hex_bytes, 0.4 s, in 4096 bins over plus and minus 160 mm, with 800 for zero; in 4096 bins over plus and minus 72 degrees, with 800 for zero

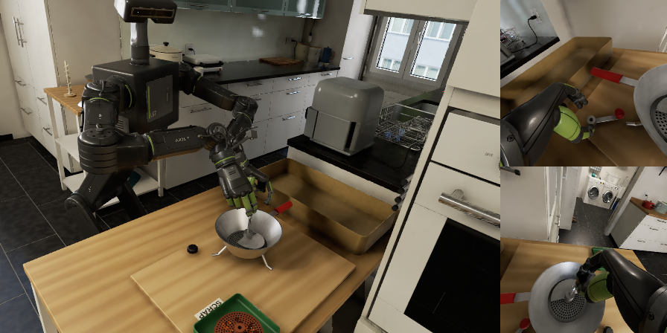R 53 527 780, 33 94 9, 35 -4 -93, 9, tips 15 35 123, 24 59 125, 5 59 124, -10 42 56, -22 42 51. L 97 631 978, 11 94 -32, -97 3 -24, 42, tips 15 -18 124, 23 -76 125, 6 -76 125, -10 -41 66, -21 -39 60. Base. Camera 1527, 5 45 89, 99 -10 0

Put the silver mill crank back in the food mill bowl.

85A7A681C8027FA801FFF8008008008008008008008008008008008008008008007FC8008108008008008DC800800800800800800800800800800800800800800800800800800
